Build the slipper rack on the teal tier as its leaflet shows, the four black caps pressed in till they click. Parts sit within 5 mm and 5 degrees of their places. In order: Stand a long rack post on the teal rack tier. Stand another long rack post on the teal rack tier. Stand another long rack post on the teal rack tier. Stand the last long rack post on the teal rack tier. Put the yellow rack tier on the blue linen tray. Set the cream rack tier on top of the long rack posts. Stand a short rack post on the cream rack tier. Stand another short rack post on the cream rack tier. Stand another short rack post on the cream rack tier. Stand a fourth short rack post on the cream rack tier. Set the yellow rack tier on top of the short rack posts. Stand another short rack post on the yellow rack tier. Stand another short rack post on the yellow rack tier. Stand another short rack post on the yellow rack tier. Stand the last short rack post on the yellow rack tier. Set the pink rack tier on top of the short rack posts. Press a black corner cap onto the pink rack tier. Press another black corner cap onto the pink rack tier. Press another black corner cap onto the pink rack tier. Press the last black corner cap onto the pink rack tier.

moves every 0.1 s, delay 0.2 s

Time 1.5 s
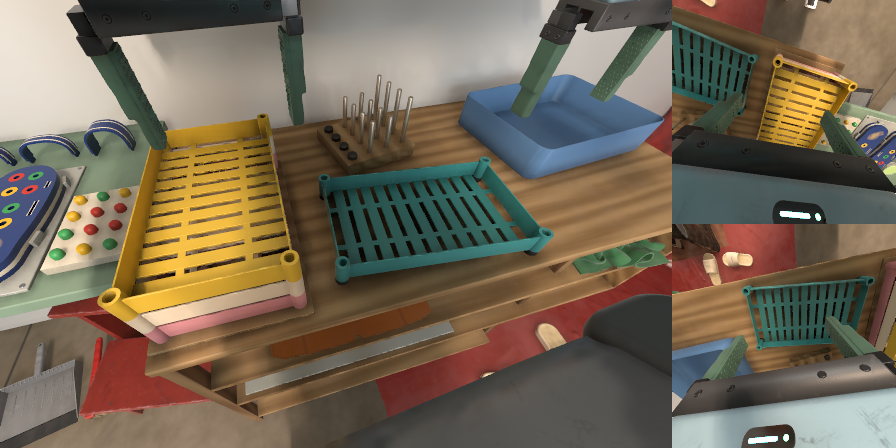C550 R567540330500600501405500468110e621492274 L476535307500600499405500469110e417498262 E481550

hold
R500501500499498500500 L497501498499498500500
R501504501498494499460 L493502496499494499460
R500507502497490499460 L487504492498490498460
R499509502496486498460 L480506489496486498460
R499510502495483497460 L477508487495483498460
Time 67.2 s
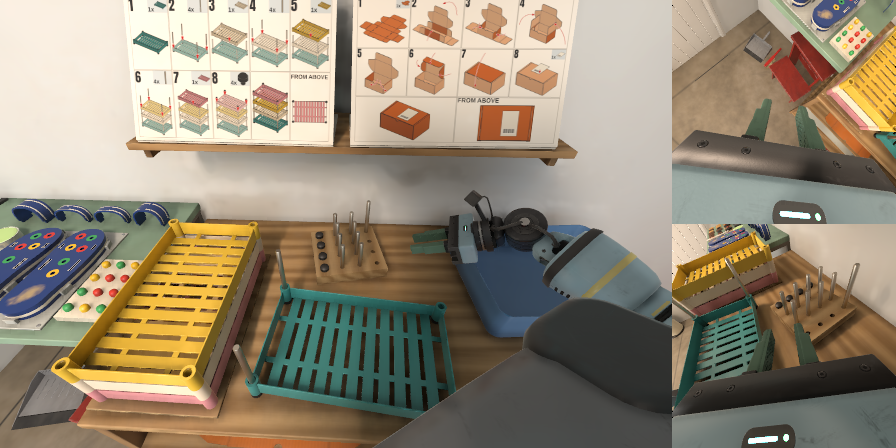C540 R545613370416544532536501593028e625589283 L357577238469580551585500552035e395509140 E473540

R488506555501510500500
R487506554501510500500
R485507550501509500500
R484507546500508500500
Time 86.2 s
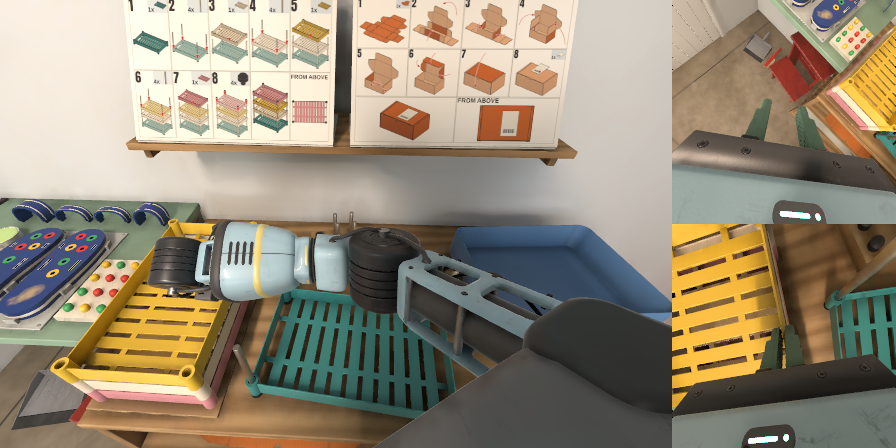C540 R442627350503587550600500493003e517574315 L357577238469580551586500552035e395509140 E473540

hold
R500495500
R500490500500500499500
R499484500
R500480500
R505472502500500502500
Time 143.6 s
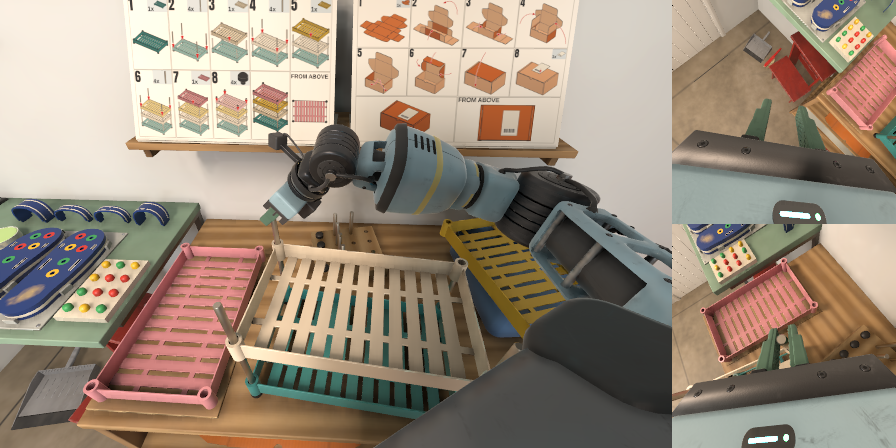C540 R466587360437573526538500592020e575561330 L357577238469580551586500552035e396508140 E473540

R502498499
R508492497
R514485495
R516482494
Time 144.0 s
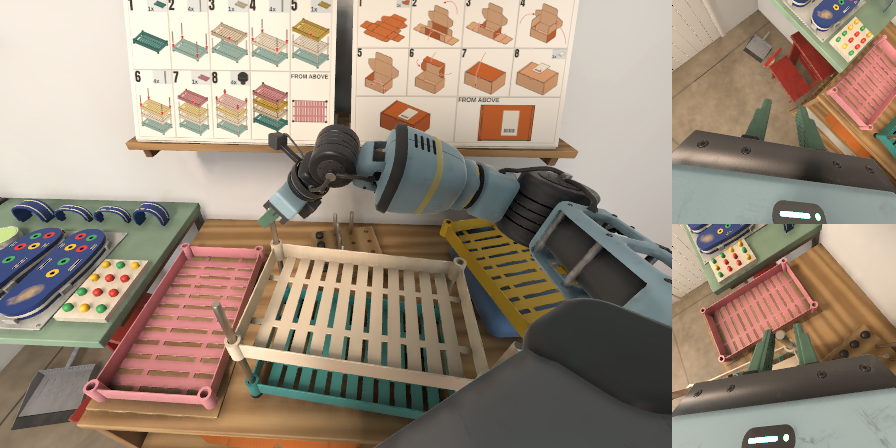C540 R467587360437573526538500592028e575561330 L357577238469580551586500552035e396508140 E473540

R517487496500501500500
R517498503501503501500
R519510512501506503500
R524522521502509504500e525508491
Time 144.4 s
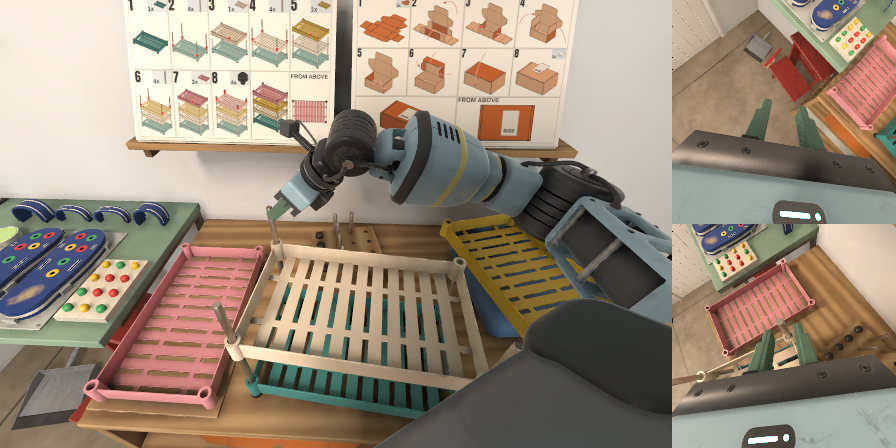C540 R473581358437573527539500592028e581558329 L357577238469580551586500552035e396508140 E473540

R529530527503512505500
R531533530503512505500
R531533531502512504500
R531532531502512503500
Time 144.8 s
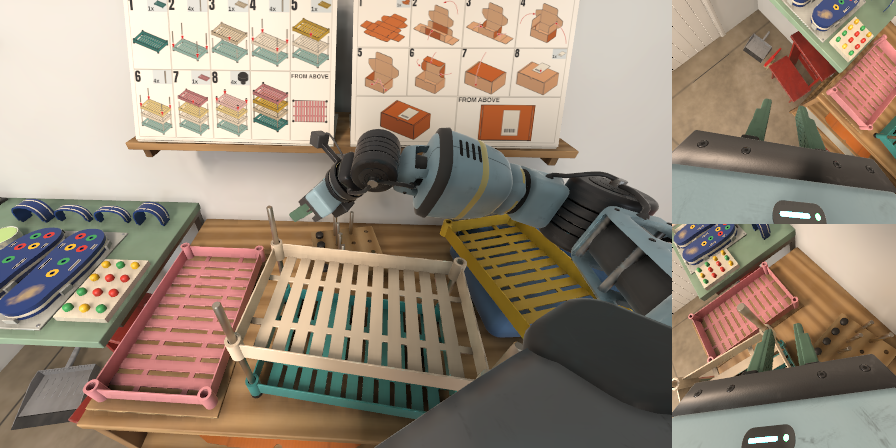C540 R483589366437569537550500586028e591561325 L357577238469580551586500552035e396508140 E473540

R529531530502511502500
R526529529502509501500
R523527527501508501500e505506496
R522526526500508500500
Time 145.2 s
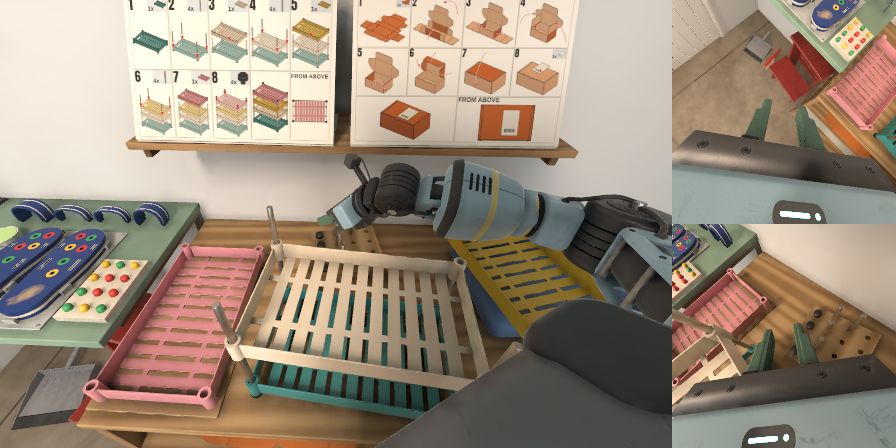C540 R496603379441564549564500577028e599567320 L357577238469580551586500552035e396508140 E473540

R522524528499507499500
R523521532498507498500
R525519536496507497500
R524517538495506495500
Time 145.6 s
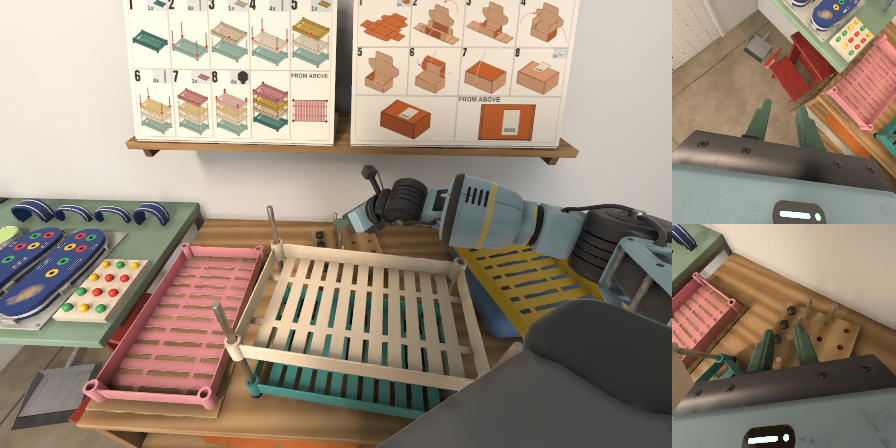C540 R506614391447564556573500569028e600570319 L357576238469580551586500552035e396508140 E473540

R519513536495504495500
R510511528496503496500
R504510519497502498500
hold
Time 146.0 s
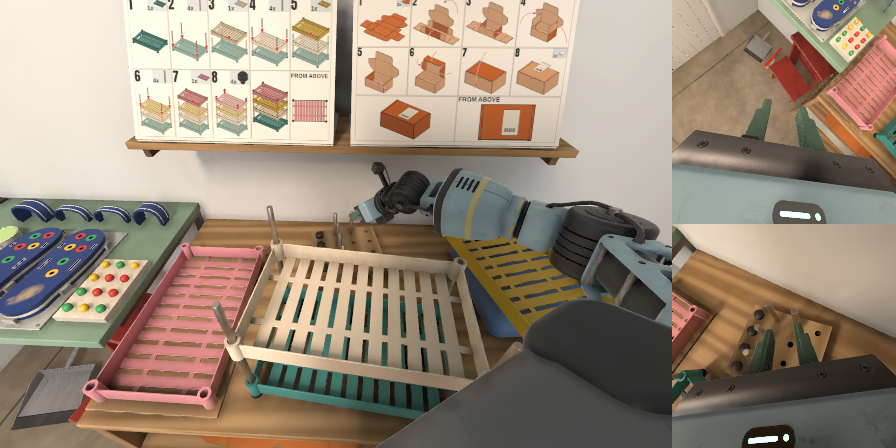C540 R516621407456571555578500562028e594570322 L357576238469580551585500552035e396508140 E473540

R500501502
hold
hold
R496506502500500499500
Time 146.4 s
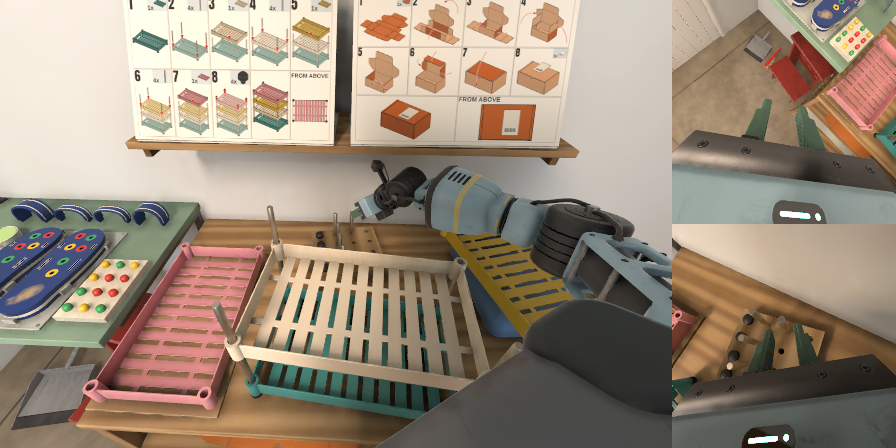C540 R517623412458573554579501561028e589571324 L357576238469580551586500552035e396508140 E473540

R492513506
R489518510
R489520513
R490518513
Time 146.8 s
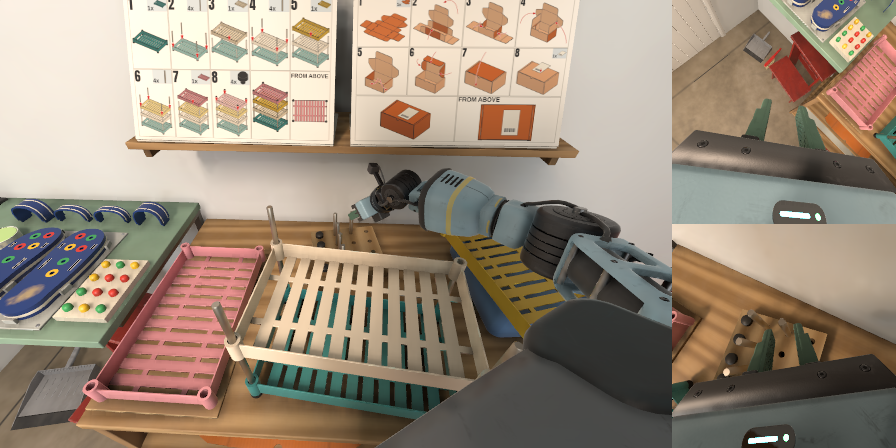C540 R515627414459573554579500561028e586572324 L357576238469580551585500552035e396508140 E473540

R492514511
R495507506
R498503502
R501500500501500499500
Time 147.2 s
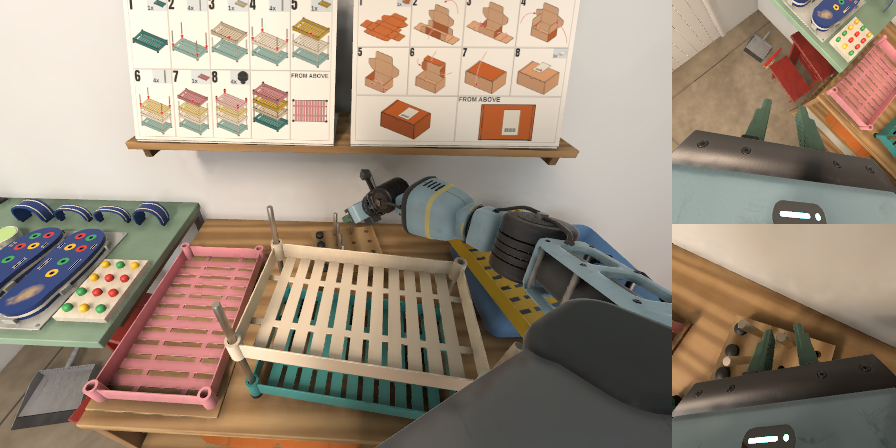C540 R511634419458573554579500561028e575576326 L358576238469580551586500552035e396508140 E473540

R501500500501500499472
R500500500500500500500
hold
hold
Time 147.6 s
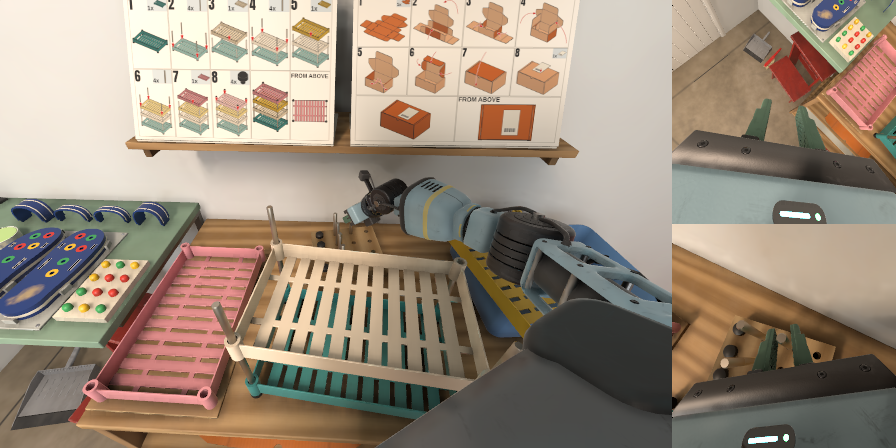C540 R511635419459573554579499561013e574576326 L357576238469580551586500552035e396508140 E473540

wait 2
R501493501
R501484501
R501475501500500501500
R501472499e511485503
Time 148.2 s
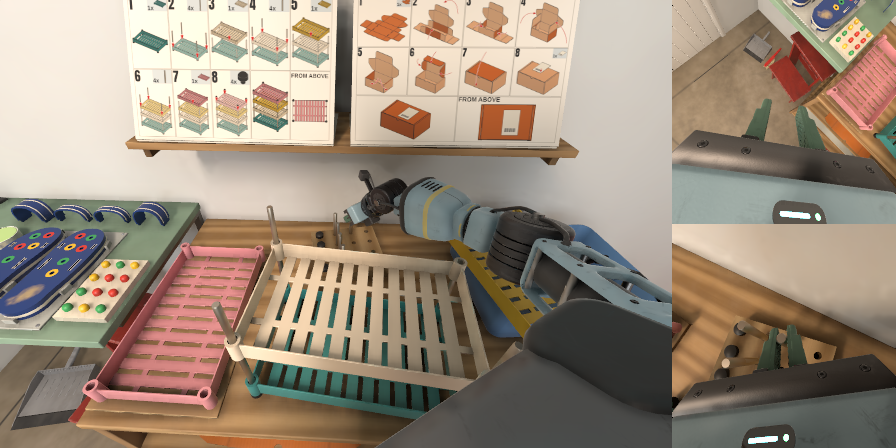C540 R511634419459573554579499561011e574576326 L357576238469580551586500552035e396508140 E473540

R507478493500498501500
R513487485501495501500
R522495477502492502500
R528497471502490502500
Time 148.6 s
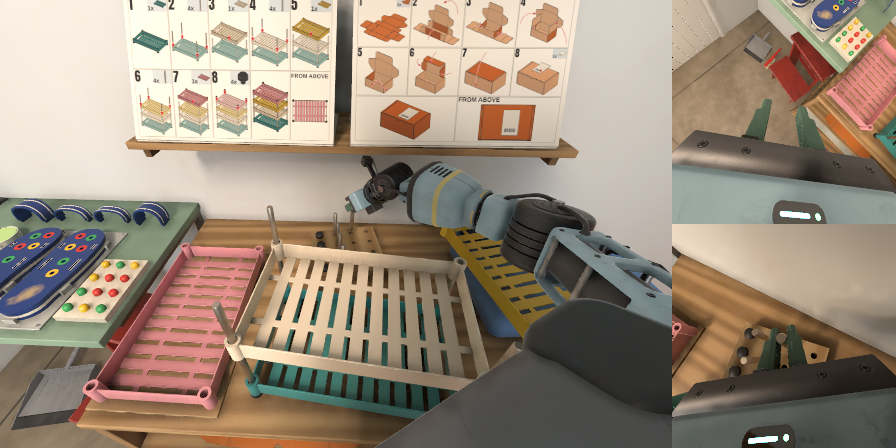C540 R512623418457573554578500562011e580571326 L357577238469580551586500552035e396508140 E473540

R533499466502489502500
R534498464501489503500
R535496463501489502500
R536492463501489502500
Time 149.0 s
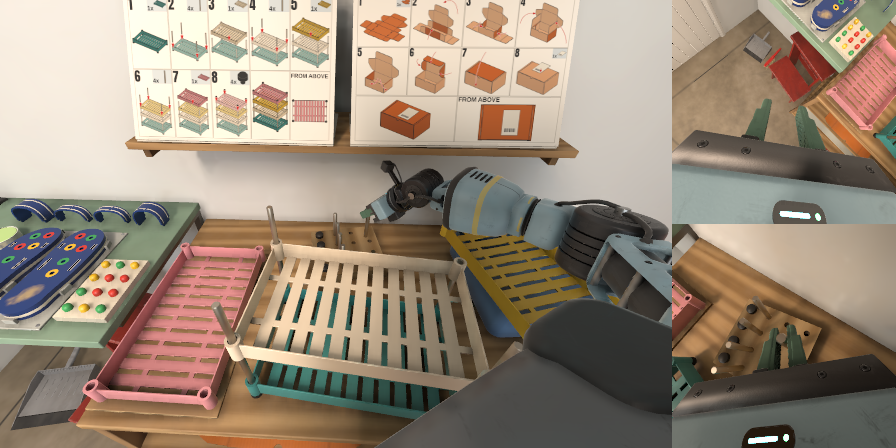C540 R523621406449570550570499572011e599569319 L357577238469580551586500552035e396508140 E473540

R536488463500490501500
R536485465500490501500
R535483467499491500500
R533480470499492499500
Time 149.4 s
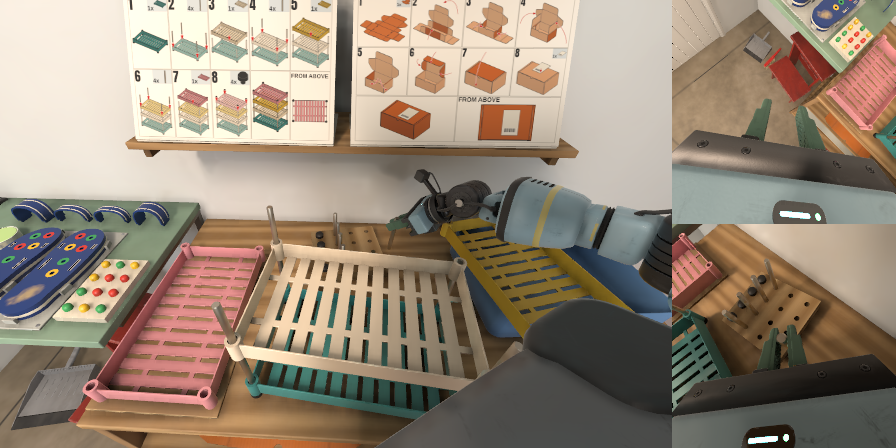C540 R539618390441568543558500581011e618563307 L357577238469580551586500552035e396508140 E473540

R531477473499493499500
R530475475498494498500
R529471476498494497500
R527468478498495497500
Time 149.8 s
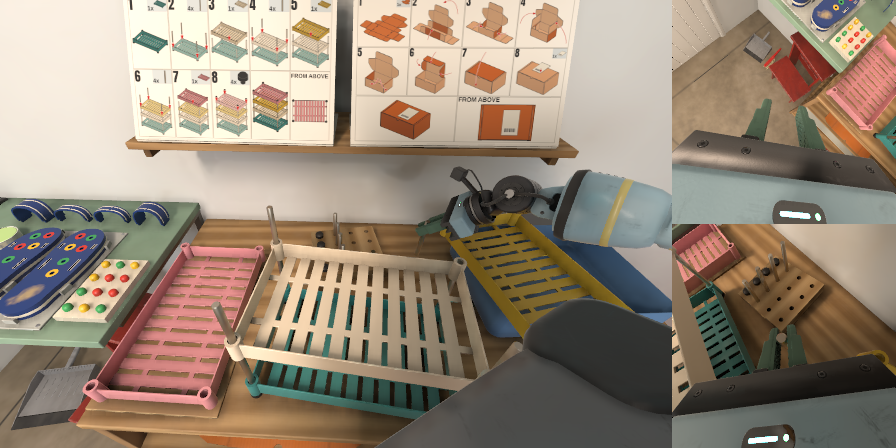C540 R553610377437569535548500588011e630552296 L357577238469580551586500552035e396508140 E473540

R520473482499496498500
R512481487499497498500
R505490493
hold
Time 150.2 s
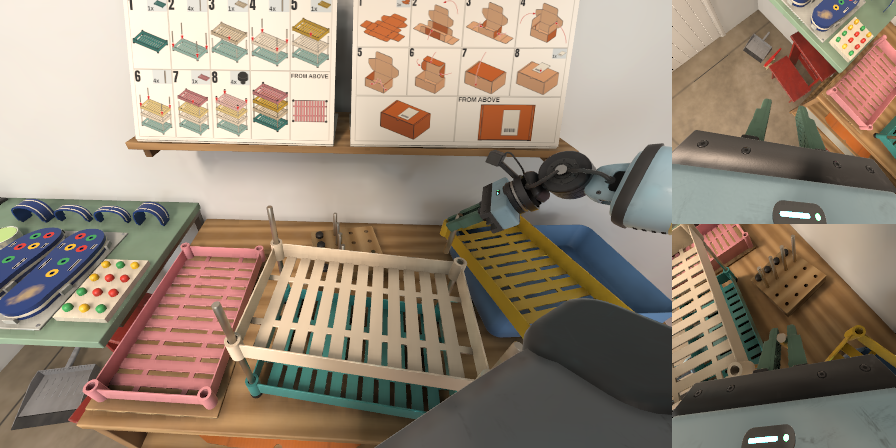C540 R564598367437572529542500591011e636542286 L357577238469580551586500552035e396508140 E473540

hold
hold
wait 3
R502492494
R503484487499499499500e505494488
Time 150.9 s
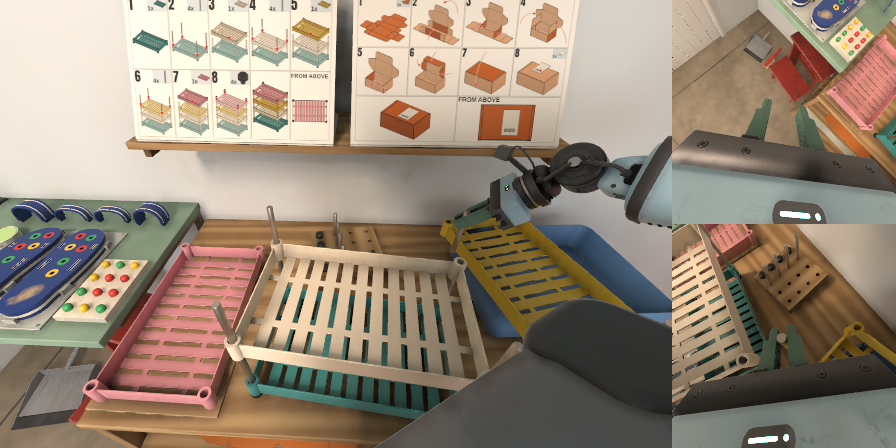C540 R565595365438573528541500591011e636540284 L357577238469580551586500552035e396508140 E473540

R502479481
R499478478
R495479477
R492480478500500501500
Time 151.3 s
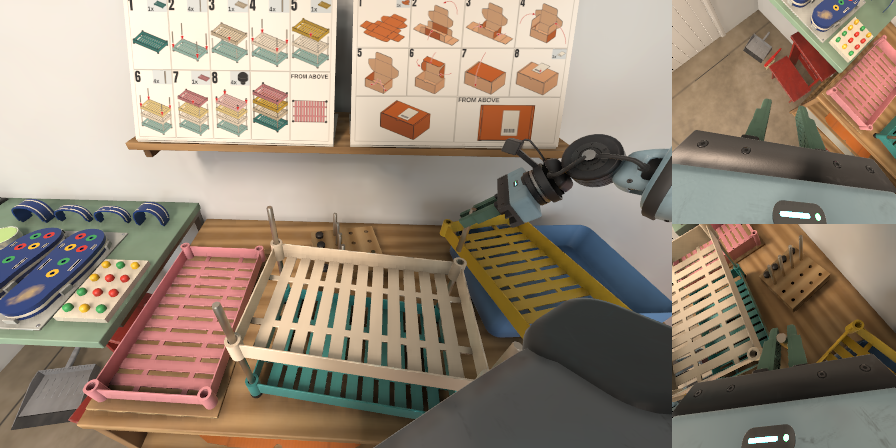C540 R566590361438574527540500592011e638538280 L357577238469580551585500552035e396508140 E473540

R490484478
R489488480
R490496484
R493502489
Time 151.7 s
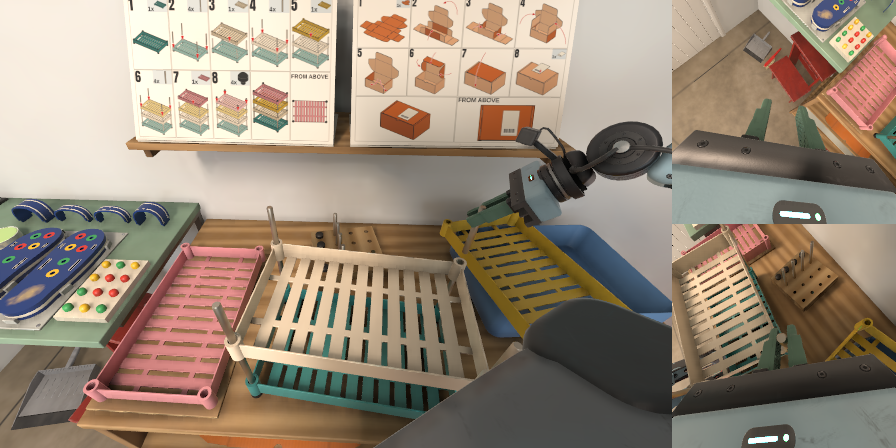C540 R563581351438574527540500591011e640533272 L357577238469580551585500552035e396508140 E473540

R496505495
R499505499
R500504500
hold
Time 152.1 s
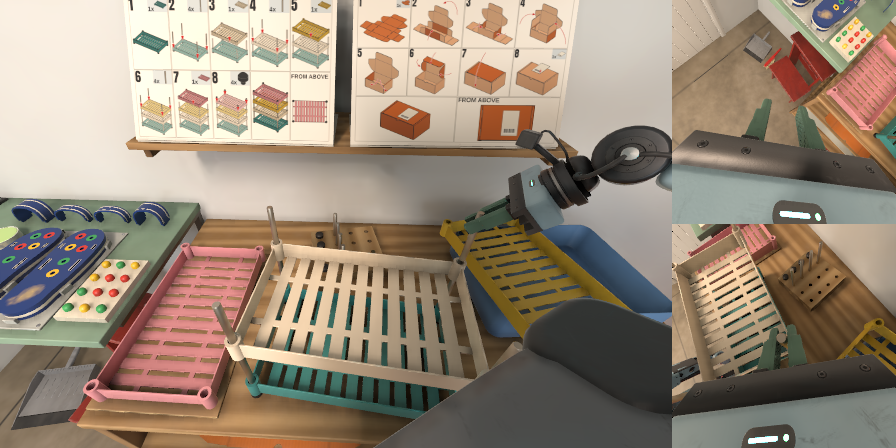C540 R560581346438573527540500592011e640531270 L357577238469580551586500552035e396508140 E473540

R500500500
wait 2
R500500501501500500500
hold
R500503500
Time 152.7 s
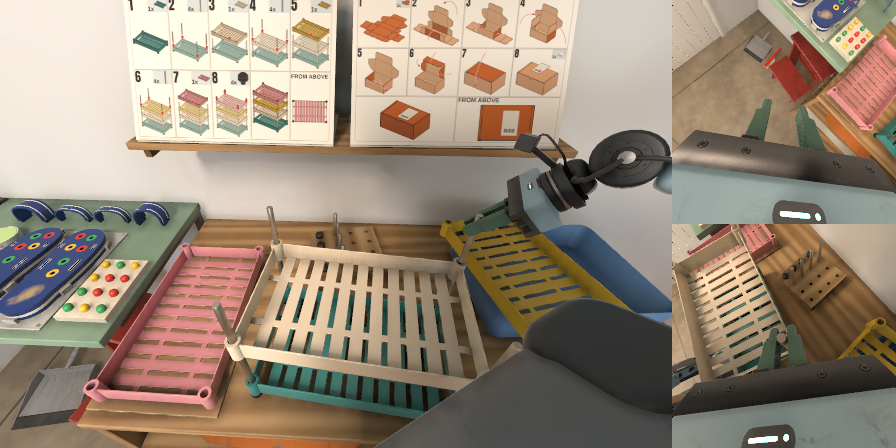C540 R560582346438574527540500592011e640531270 L357577238469580551586500552035e396508140 E473540

R500506500
R500508500
R500508500
R500509500500501500500
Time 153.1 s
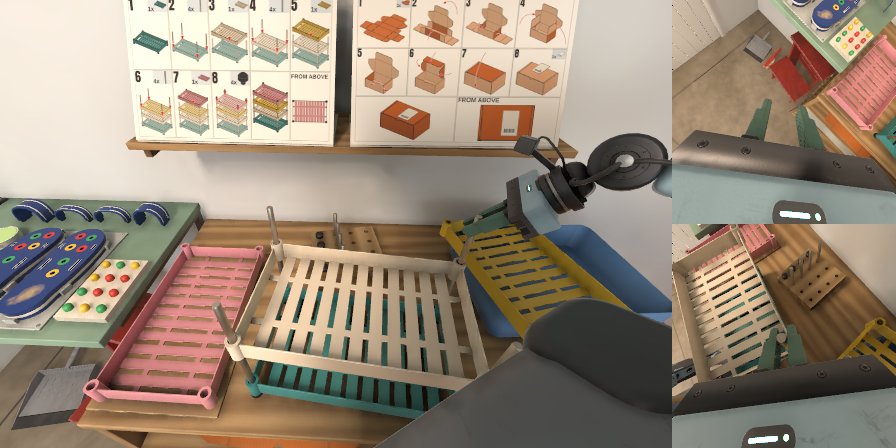C540 R560583346438573528540500592011e640531270 L357577238469580551586500552035e396508140 E473540

R500508500
R500506500
R500504500
hold
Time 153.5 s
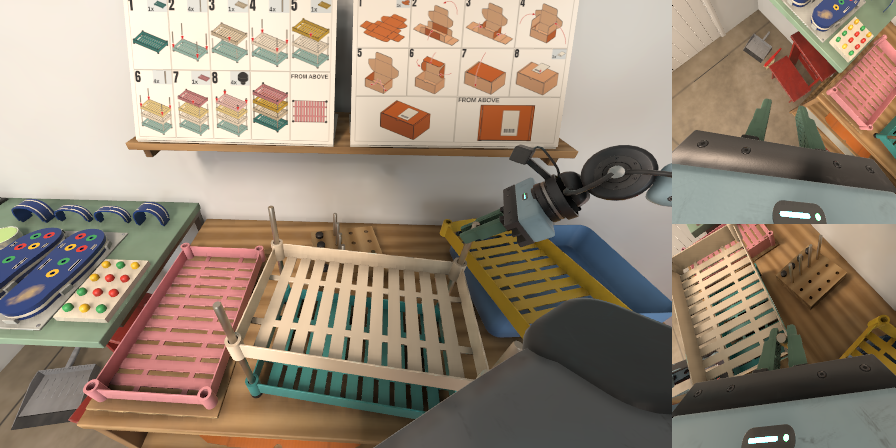C540 R560587346438573528541500591011e640531271 L357577238469580551586500552035e396508140 E473540

hold
hold
hold
hold
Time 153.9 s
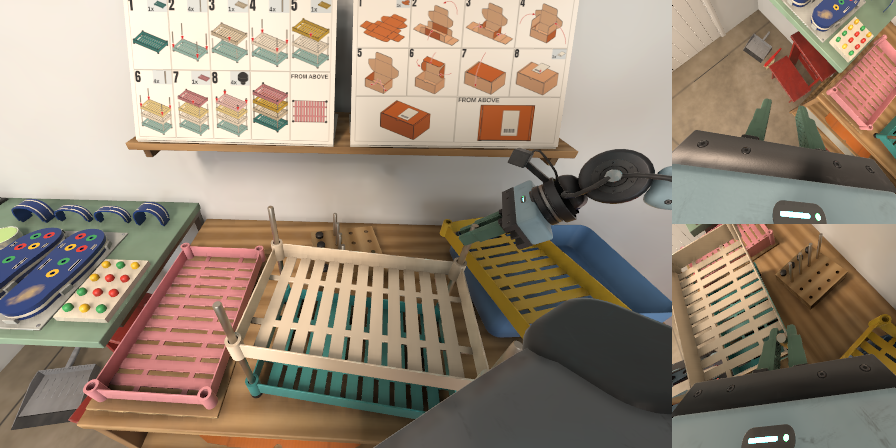C540 R560588346438573528541500591011e640531271 L357577238469580551586500552035e396508140 E473540

hold
R500500500500500500517
hold
hold
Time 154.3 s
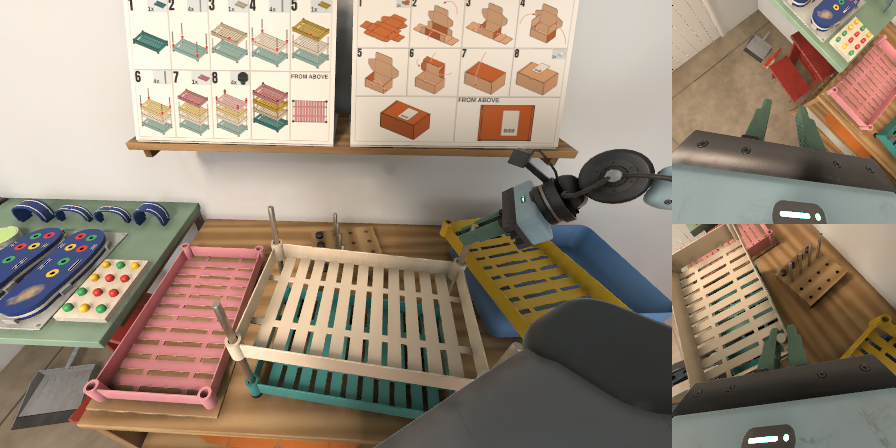C540 R560588346438573528541500591011e640531271 L357577238469580551586500552035e396508140 E473540

hold
hold
R505494497
R511486495
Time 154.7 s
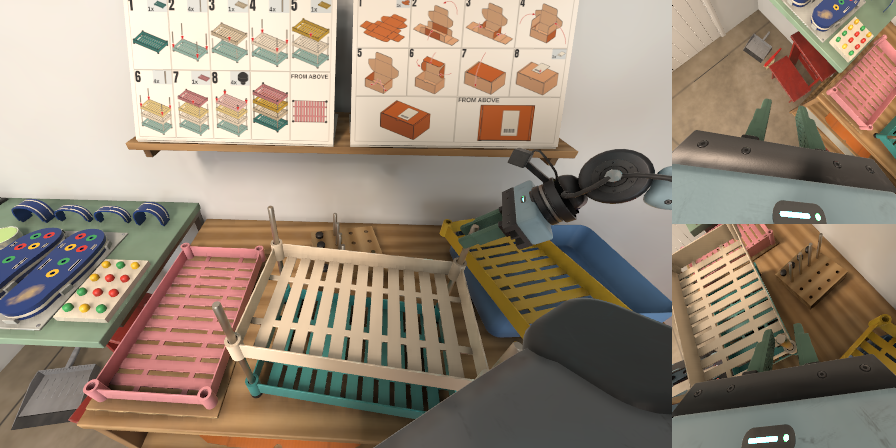C540 R560588346438573528541500591028e640531271 L357577238469580551586500552035e396508140 E473540

R515481493
R515480493
R510483496500501501500
R503485500500503501500e501499492
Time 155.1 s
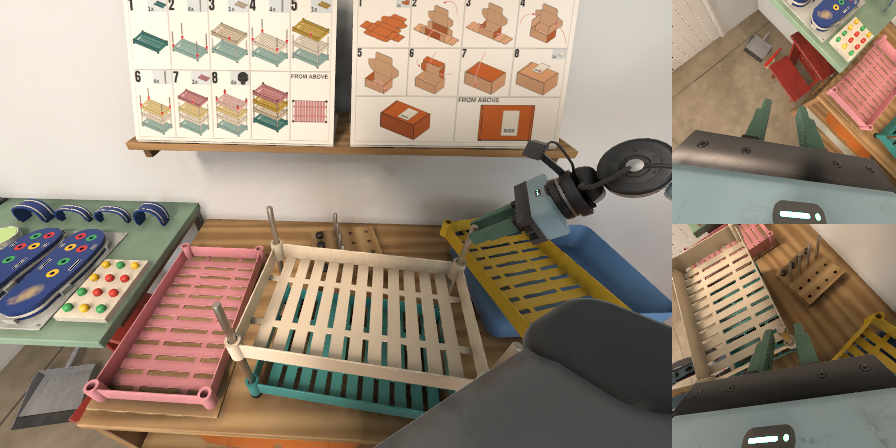C540 R564583344438573528541500591028e640529266 L357577238469580551586500552035e396508140 E473540

R497485502500506500500e500498497
R494483503500508500500
R494485504500507500500
R495491505500506500500
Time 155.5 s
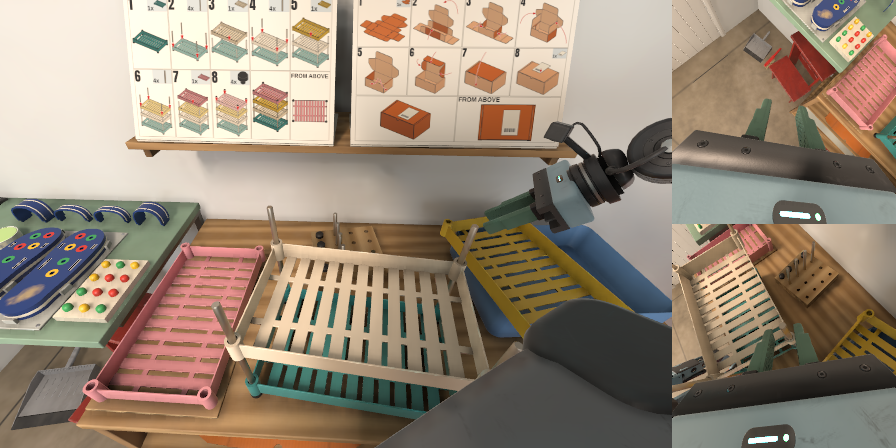C540 R566576343439573531545500589028e641528262 L357577238469580551586500552035e396508140 E473540

R496495504
hold
R500500500
hold
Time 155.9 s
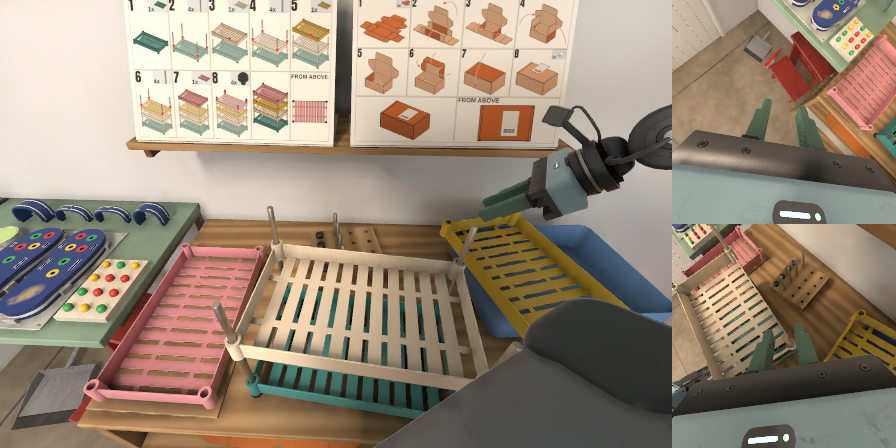C540 R564571345442573536553500585028e640526263 L357577238469580551586500552035e396508140 E473540

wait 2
B500500498
B500502492
B500504483
B500507473
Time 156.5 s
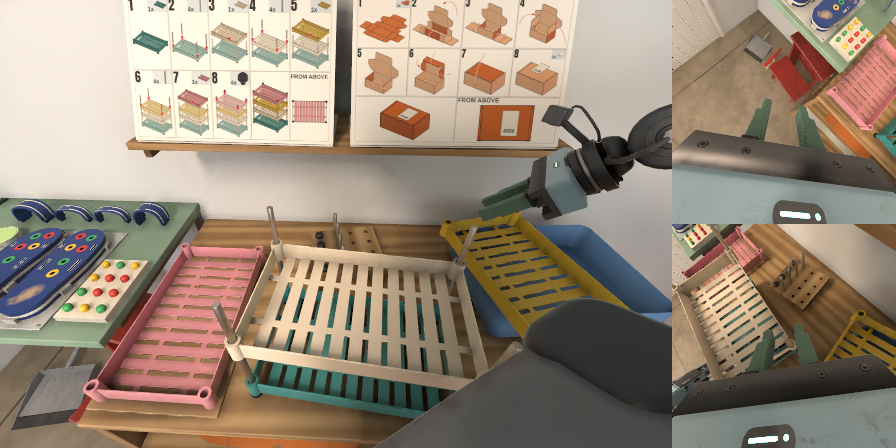C540 R564571345442573536553500585028e640526262 L357577238469580551586500552035e396508140 E473540

B501509464
B501511456
B501512448
B501514440
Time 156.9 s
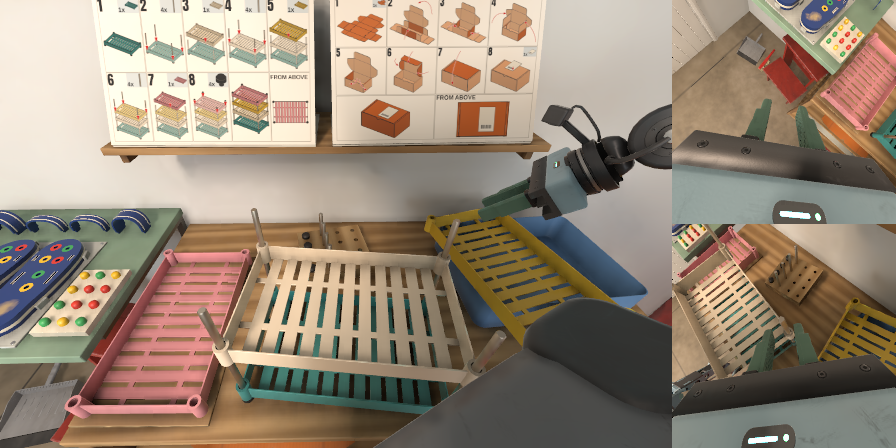C540 R564571345442573536553500585028e640526263 L357577238469580551585500552035e395508140 E473540

B502516434
B502517429
B502518425
B502519422
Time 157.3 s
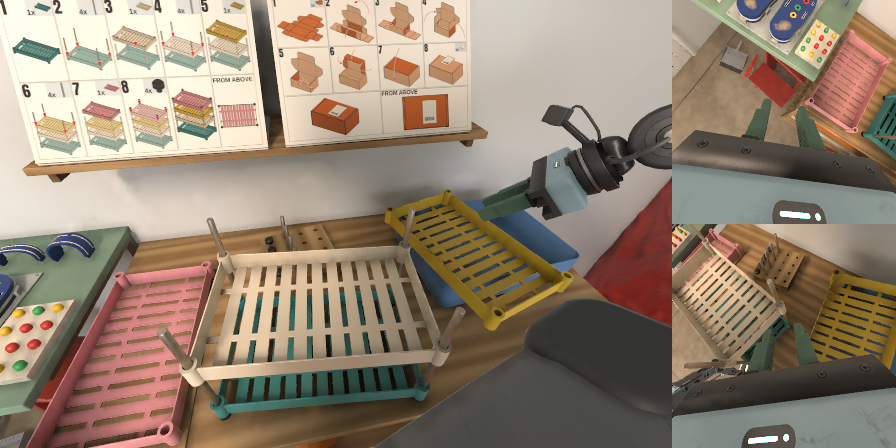C540 R563572345442573536553500585028e640526263 L357577238469580551585500552035e395508140 E473540

B502519419
B502520418
B502520419
B502519420
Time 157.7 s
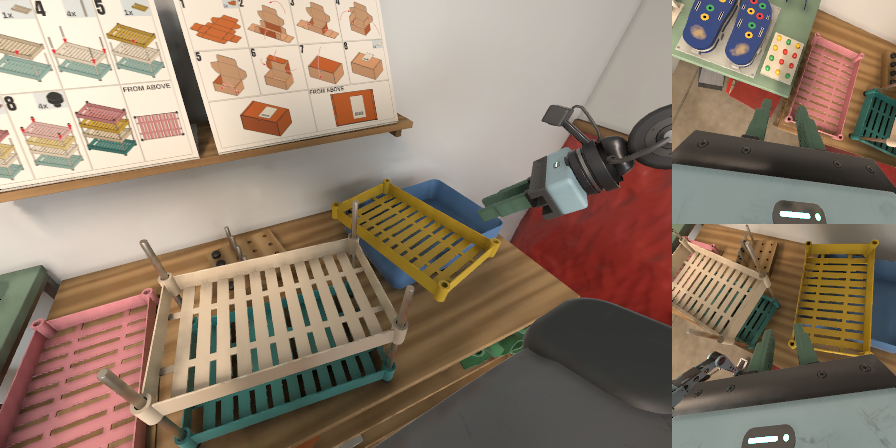C540 R564571345442573536553500585028e640526263 L357577238469580551585500552035e396508140 E473540

B502518422
B502517427
B501516432
B501515437
